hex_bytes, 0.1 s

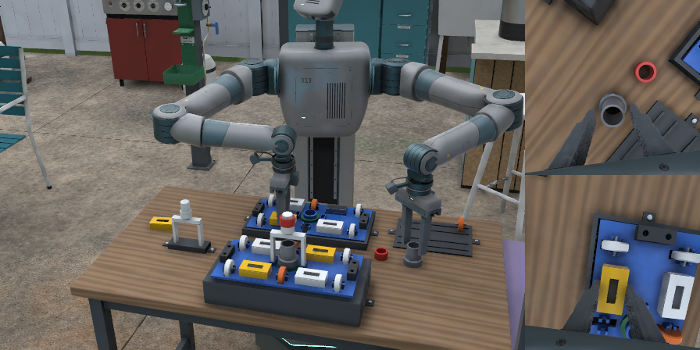R 30 939 1647, -2 100 7, 28 -6 96, 40. L 384 934 1462, 0 100 0, -48 0 88, 56. Base. Camera 994, -2 44 90, 100 4 0

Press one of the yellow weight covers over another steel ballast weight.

80080680984A7DC801C47805800833800800800907800800800
